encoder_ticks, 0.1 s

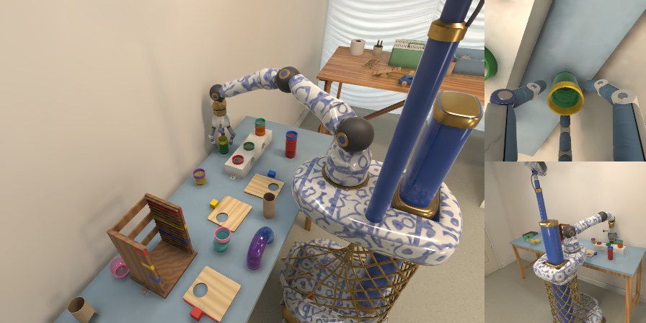R joints -145 -76 -128 58 -55 68 11, 656 -136 73, 0 1 -100, 100 0 0, 68, tips 0 -42 147, 36 21 147, -36 21 147. Torso joints 583. Base. Camera 8 808 903, 38 -66 -65, -88 -46 -5
399,1188,593,2705,1425,2823,2170,68,0,-42,147,36,21,147,-36,21,147,583,0,0,2048

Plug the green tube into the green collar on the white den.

398,1181,590,2704,1421,2817,2171,68,0,-42,147,36,21,147,-36,21,147,583,0,0,2048
